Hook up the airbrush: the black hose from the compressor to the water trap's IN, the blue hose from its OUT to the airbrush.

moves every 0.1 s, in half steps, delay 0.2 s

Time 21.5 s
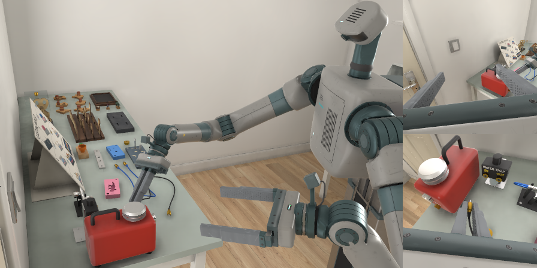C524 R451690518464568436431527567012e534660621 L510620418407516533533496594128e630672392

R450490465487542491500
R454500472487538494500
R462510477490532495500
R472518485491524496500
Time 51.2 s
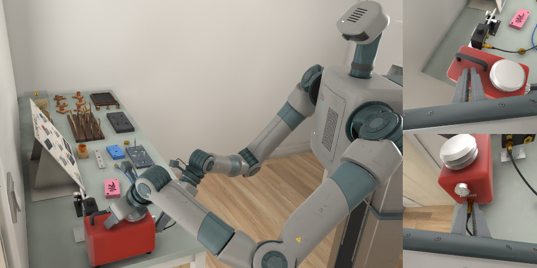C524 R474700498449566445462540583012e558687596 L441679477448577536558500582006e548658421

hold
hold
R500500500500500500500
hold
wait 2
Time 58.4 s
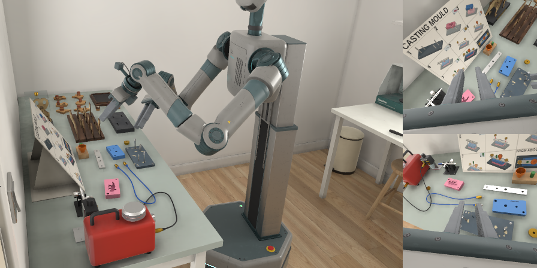C524 R438672639462565434443541572028e481684745 L413643593441577523537500593028e516643558

B502482503
B502488502
hold
hold
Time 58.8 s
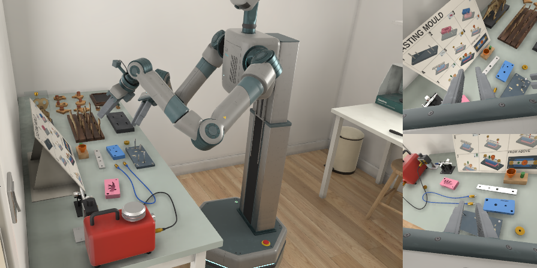C524 R434672646463565433442541571028e475684753 L409643600441577523535500594028e513643567

hold
hold
hold
hold
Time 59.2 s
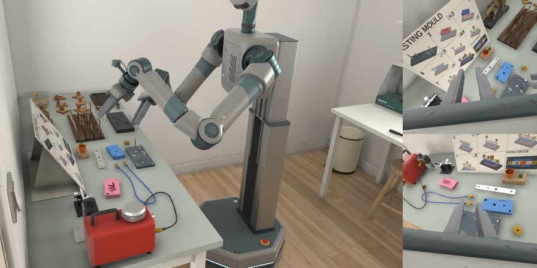C524 R433672647463565433442540571028e474684754 L409643601441577523535500594028e513643567

hold
hold
hold
L509514504500502500503
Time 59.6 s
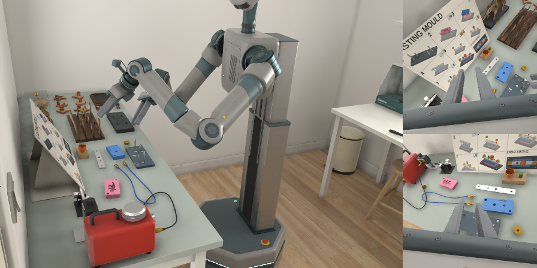C524 R433672647463565433442540571028e474684754 L409643601441577523535500594028e513643567

L516534507500504500500
L528564511501510502500
L537588514500518504500
L545606515501524506500
L548616517503528508500
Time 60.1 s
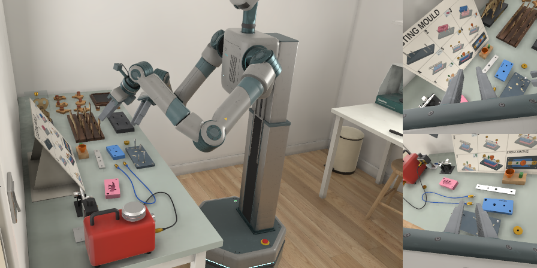C524 R433672647463565433442540571028e474684754 L411648602441577524537499593031e516646567

L549620519504530507500e583568505
L548622520504530507500
L544622522504530507500
L540618522504528507500
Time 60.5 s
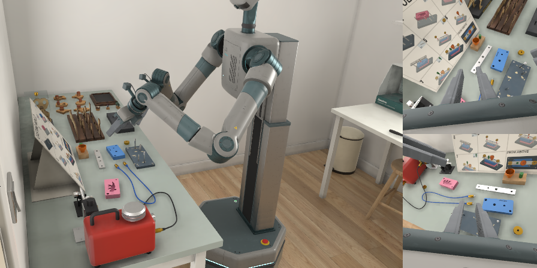C524 R433672647463565433442540571028e474684754 L418666604443575534550500586031e530657566

L531606523503524505500
L519590523503520505500
L507566522502514503500
L499544517
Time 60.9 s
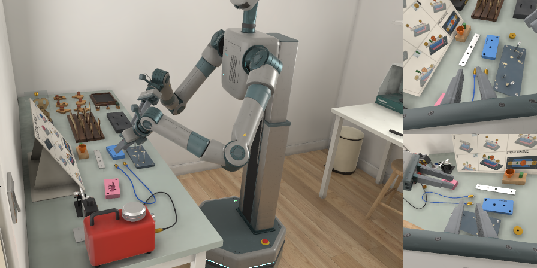C524 R433672647463565433442540571028e474684754 L425686607446572545564500577031e541666568

L497524511
hold
L500502504
hold
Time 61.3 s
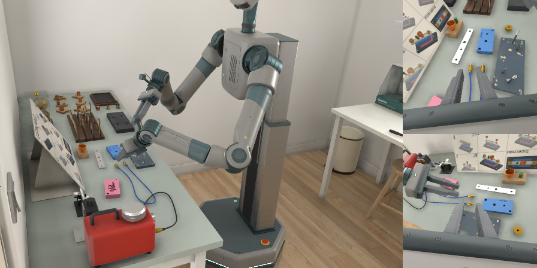C524 R433672647463565433442540571028e474684754 L425696610448570549569500573031e542669570

hold
hold
L493506507
L485516514500498500500
L476526522500496500500
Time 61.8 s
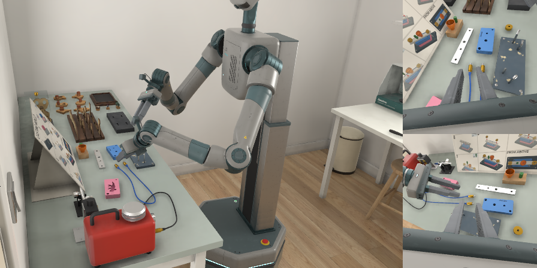C524 R433672647463565433442540571028e474684754 L425696610448570549568500573031e542669570

L472532527500494500500
L474534526499494498500
L477536524e478520533
L482532521498496501500
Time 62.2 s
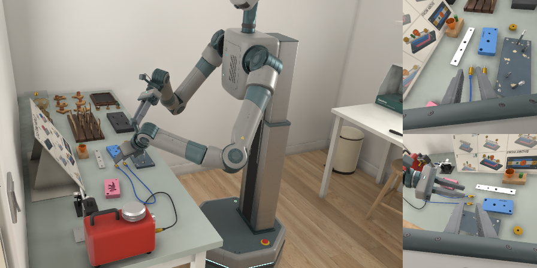C524 R433672647463565433442540571028e474684754 L421701613447570548567500574031e540671573

L486530516498498501500
L490526514
L494522509
L497518507
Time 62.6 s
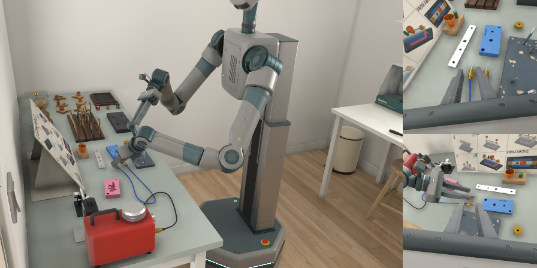C524 R433672647463565433442540571028e474684754 L418707616447571546566500575031e537674578

L499512506
L500506504
hold
L501500502500500500469
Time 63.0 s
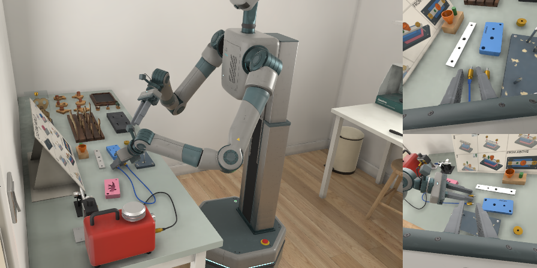C524 R433672647463565433442540571028e474684754 L417710617447571546566500575031e537675579

hold
hold
hold
hold
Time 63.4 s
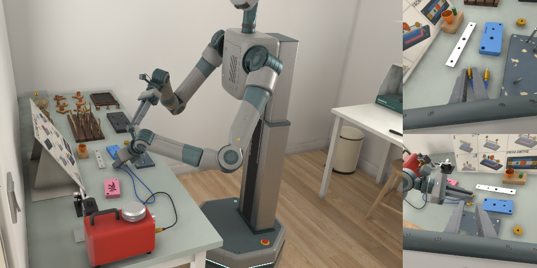C524 R433672647463565433442540571028e474684754 L417710617447571546566500575012e537675580

hold
L500486500
L501468494500498500500
L506448475500492500500
L510438449502482499500
L518440416502470499500
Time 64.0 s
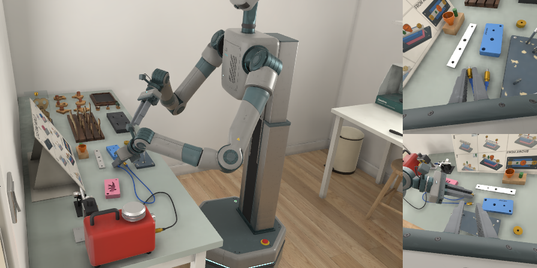C524 R433673647463565433442540571028e474684754 L417707617446571546565500576012e537674579

L523446386503460498500
L527456370503454498500e551488465
L529464362504452500500
L528470360503452498500
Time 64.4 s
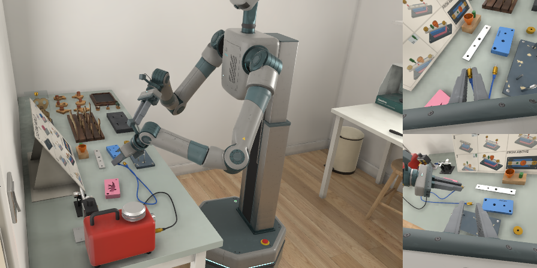C524 R433672647463565433442540571028e474684754 L420698602440571537551498586012e541671573

L528472357503452498500
L528472357503452498500
L530474356503450501500
L531472358503450501500e532490483
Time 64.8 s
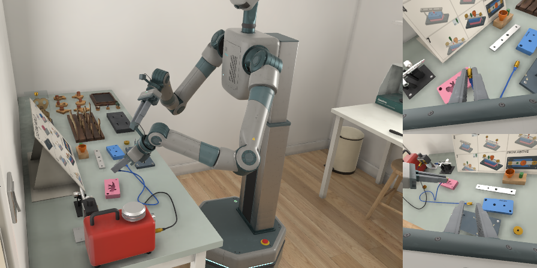C524 R433672647463565433442540571028e474684754 L424693579433571522526495596012e550669568

L533472357503450501500e526492486
L533472357503450501500
L533472357503450501500
L531476358503450501500
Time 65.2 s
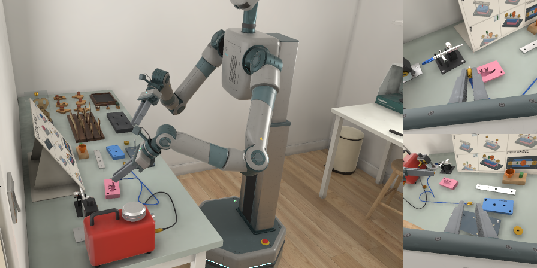C524 R433672647463565433442540571028e474684754 L429689555429571504498493600012e557667564

L528484360503452501500
L516498374503458501500
L504512394503466501500
L493522429500478500500
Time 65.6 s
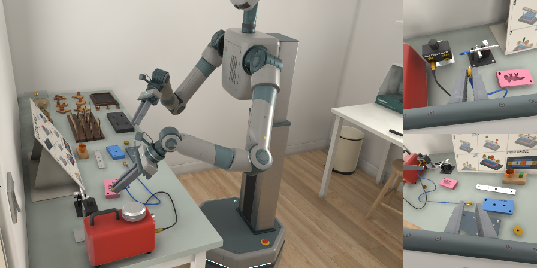C524 R433672647463565433442540571028e474684754 L433686531431570486471491595012e559665561

L487524461500488500500
L490518485
hold
L499500503
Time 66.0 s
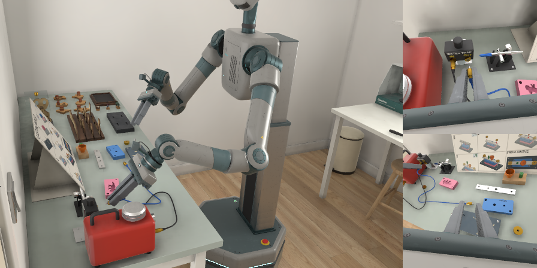C524 R433672647463565433442540571028e474684754 L432690519433571478459489591012e556664561

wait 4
L500496504
hold
hold
hold
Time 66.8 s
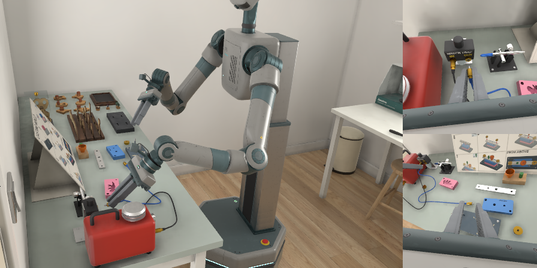C524 R433672647463565433442540571028e474684754 L432691518433571478459489591012e555664562

L494500499
L488502496498498501500
L485504495
L485502495
L488498496
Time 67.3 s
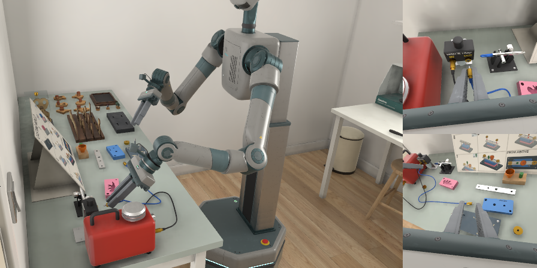C524 R433672647463565433442540571028e474684754 L431691518433571478459490591012e554664562

L488496496
L488496496
L488496496
L488496496
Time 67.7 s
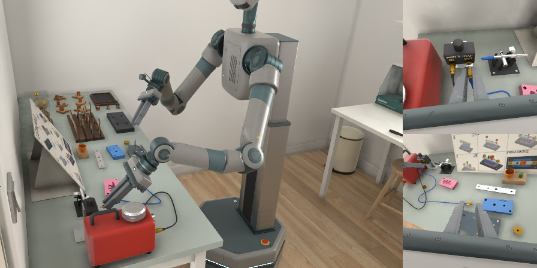C524 R433672647463565433442540571028e474684754 L428692517433570477458490590012e551664562

L486494497
L486494497
L481494496
L480494494
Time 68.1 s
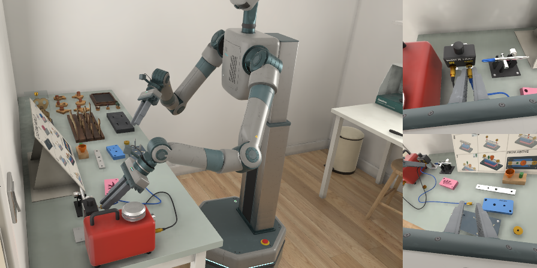C524 R433672647463565433442540571028e474684754 L427692516433571477458490590012e549663562

L476492492
L475492490
L472492489
L472492489
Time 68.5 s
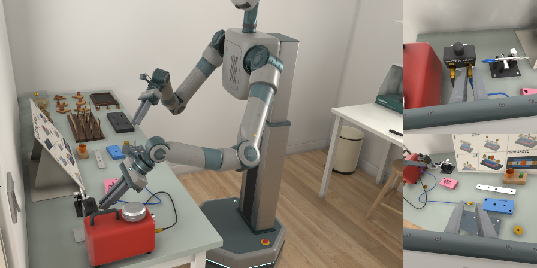C524 R434672647463565433442540571028e474684754 L426692516434572478458490590012e547662562

L472494489
hold
hold
hold
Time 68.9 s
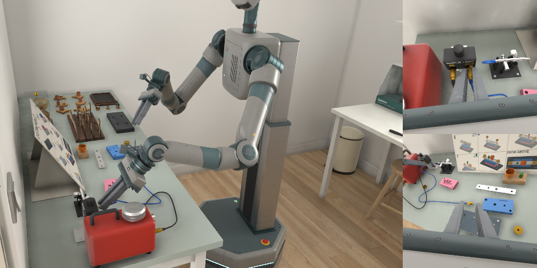C524 R434672647463565433442540571028e474684754 L425692515435573478458490590013e545661562

hold
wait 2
L486494497
L493496500
L498496504
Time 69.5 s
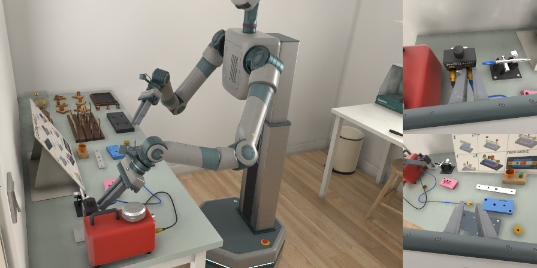C524 R433672647463565433442540571028e474684754 L424692515435572478458490590012e544661562

L503496505e507512507
hold
hold
L501496506
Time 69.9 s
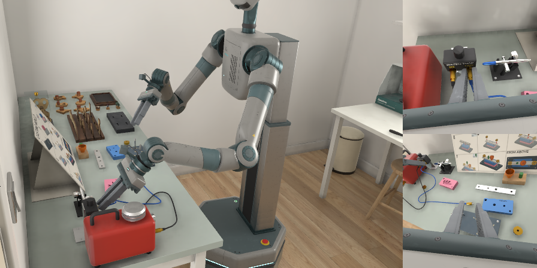C524 R433672647463565433442540571028e474684754 L424692515434571477458490590012e546662562

hold
hold
hold
L504496507
hold
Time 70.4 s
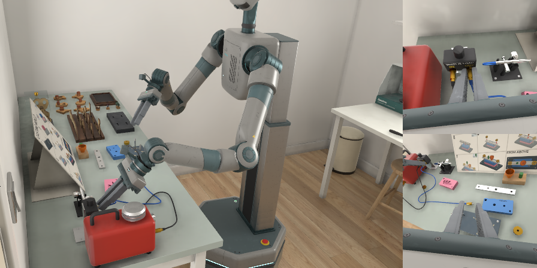C524 R433672647463565433442540571028e474684754 L424692515433570476458490590012e546663563

L506496506
hold
hold
L502496503500500500500
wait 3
L501496502
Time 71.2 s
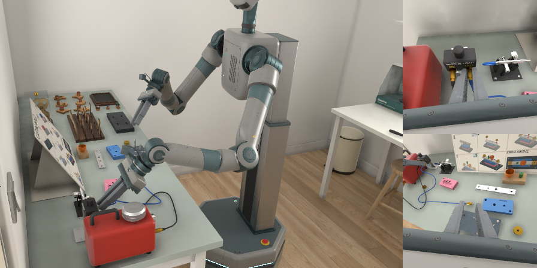C524 R433672647463565433442540571028e474684754 L424692515433570476458490590012e547663563

hold
hold
hold
L502496503500500500516
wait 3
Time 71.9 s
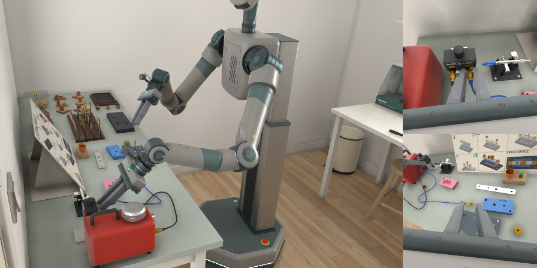C524 R433672647463565433442540571028e474684754 L424692515433570476458490590028e546663563

L504494502
L514480508500502500500
L524462520500504500500
L534448550500514500500
L536448584499526498500
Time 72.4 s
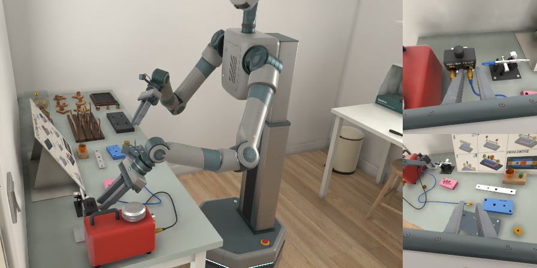C524 R433672647463565433442540571028e474684754 L425690515433570477458490590028e547663563

L531460613497538499500
L522478633496544498503
L515494644496548498500
L511504649497550499500e519514507
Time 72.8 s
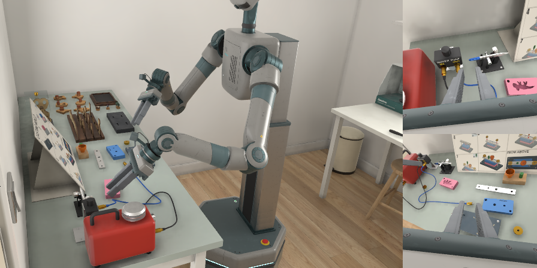C524 R433672647463565433442540571028e474684754 L430683528430570486472491595031e554662560

L509510650497550499500
L509512650497550499500
L508512648497550499500
L508512648497550499500
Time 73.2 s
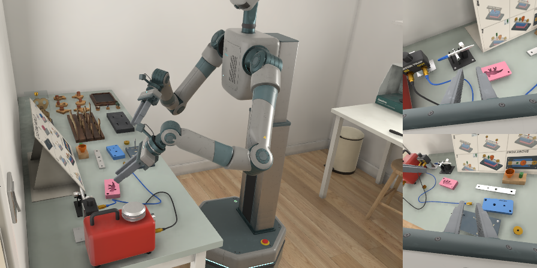C524 R433672647463565433442540571028e474684754 L432684552429571503498494600031e559664561

L510512647498548501500
L510512647497548502500
L511512646497548502500e479516520
L511512646497548502500e472518523
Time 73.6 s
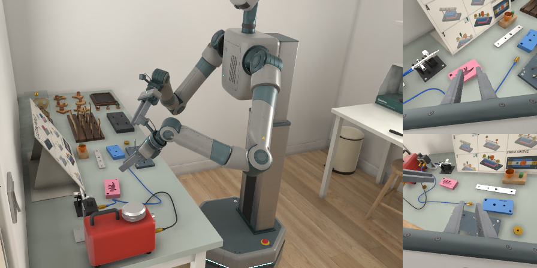C524 R433672647463565433442540571028e474684754 L434686576433571521526496597031e560666562

L510514645497548502500e465518527
L509520638498546501500e460518527
L503526621498540501500e461518529
L499530600498532501500e464520530
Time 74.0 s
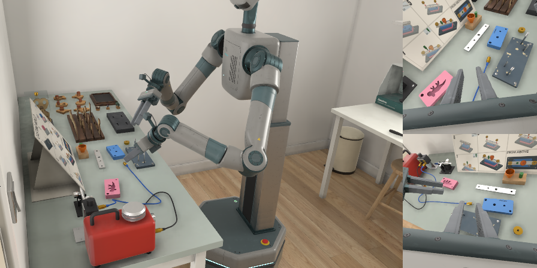C524 R433672647463565433442540571028e474684754 L435689600440571537551498586031e556669565

L493530568498520501500
L493528542500512500500
L494518520
hold
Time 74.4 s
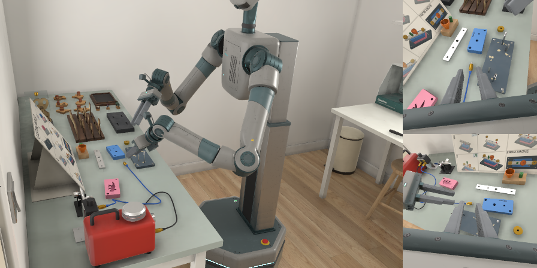C524 R433672647463565433442540571028e474684754 L435694615447571546565500576031e551672570

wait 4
L502498499
hold
hold
hold
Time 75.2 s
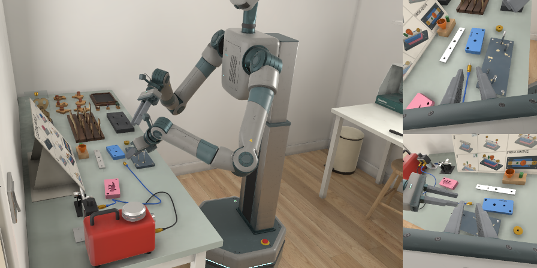C524 R433672647463565433442540571028e474684754 L434696617447571547566499575031e550673571

L499500503
L493508507
L484516512498498501500
L475526520
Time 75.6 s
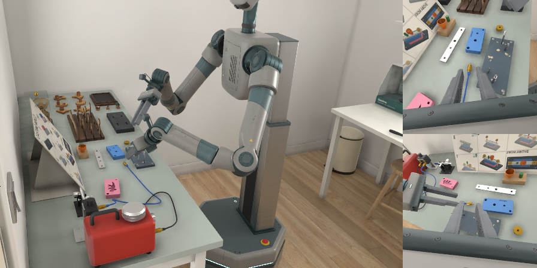C524 R433672647463565433442540571028e474684754 L434696616447571547566499575031e550673571

L470532524
L470536524
L473536521
L480532517
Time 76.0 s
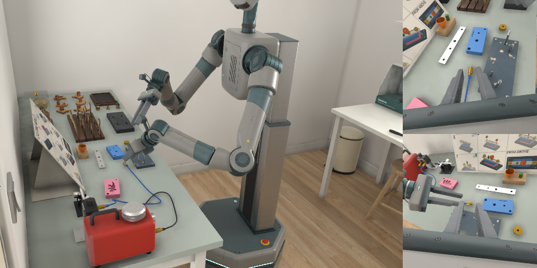C524 R433672647463565433442540571028e474684754 L430701619447571546565500576031e547675574

L485530514
L490526511
L495524510
L497518507
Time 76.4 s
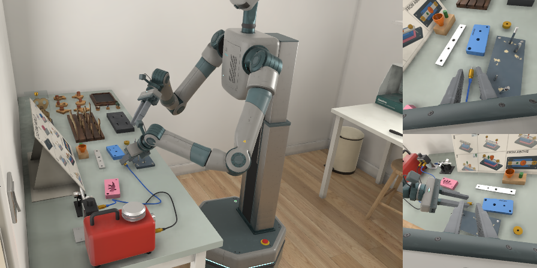C524 R433672647463565433442540571028e474684754 L426707622447571546565500576031e544677578

L499512506
L499506503
hold
hold
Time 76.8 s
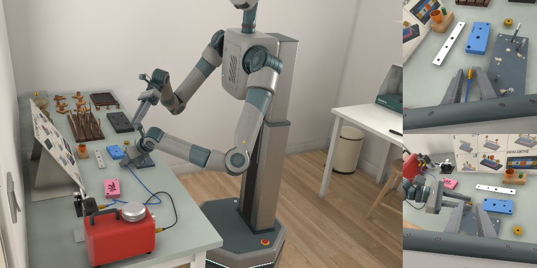C524 R433672647463565433442540571028e474684754 L425710623447571546565500576031e544678579

L501502502500500500469
hold
hold
hold
hold
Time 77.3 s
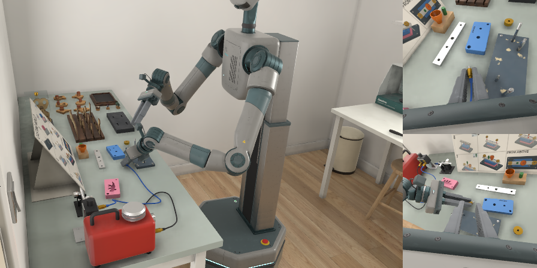C524 R433672647463565433442540571028e474684754 L425710623446571546565500576012e544678579

hold
L501486502500498500500
L501470497
L501450478502488499500
L502442454507478496500
L503446430510468494500
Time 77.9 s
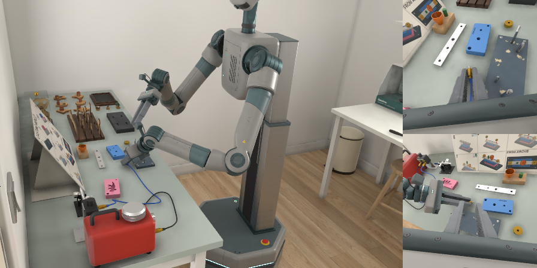C524 R433673647463565433442540571028e474684754 L425708622446571546564500577012e544678579

L502456409514460492500e517492482
L502466397514456492500
L502474390515454493500
L504478389516454495500
